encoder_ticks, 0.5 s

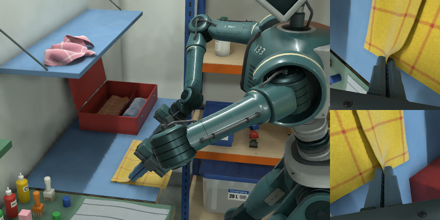R joints 89 30 -129 118 -156 67 25, 457 -123 27, 64 1 -77, 77 1 64, 2. L joints 74 38 -112 117 -161 73 13, 463 129 28, 66 0 -75, -75 -1 -66, 2. Torso joints 384. Base. Camera 147 1266 799, 17 -89 -42, -98 -19 0
3057,2393,583,3386,273,2806,2337,2,2892,2475,773,3381,217,2876,2192,2,384,0,0,2048

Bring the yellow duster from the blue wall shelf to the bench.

3057,2396,583,3413,260,2836,2347,22,2892,2482,772,3409,208,2898,2199,22,384,0,0,2048
